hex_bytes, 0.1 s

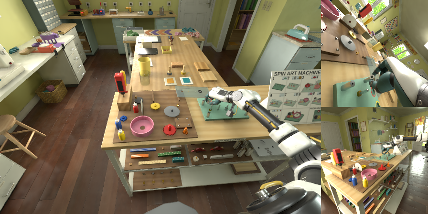R 280 526 606, -10 88 47, -75 -37 55, 4, tips 15 34 124, 16 60 125, 6 45 66, -10 42 60, -22 40 54. Base. Head -23 42. Camera 617, 0 69 73, 100 0 0

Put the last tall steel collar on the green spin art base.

7A47EC80580B8618DCFFF800800800800800800800800800800800800800800800800800800800800
